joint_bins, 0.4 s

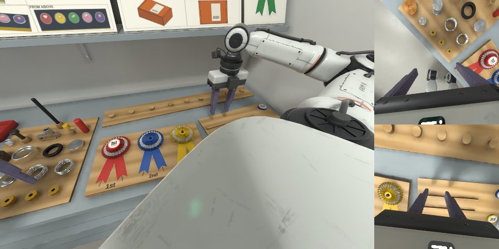R joints 87 106 -75 122 97 -100 51, 271 -480 73, 1 0 -100, -56 -83 -1, 55. L joints 118 34 -104 100 -66 88 -100, 441 139 132, 0 -1 -100, 30 -95 0, 128. Torso joints 284. Base. Head -52 46. Camera 120 -63 415, 43 -55 -72, -78 -62 0

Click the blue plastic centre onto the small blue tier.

126 164 123 94 122 130 62 109 128 128 128 128 128 128 128 255 129 128 128 128 128 128
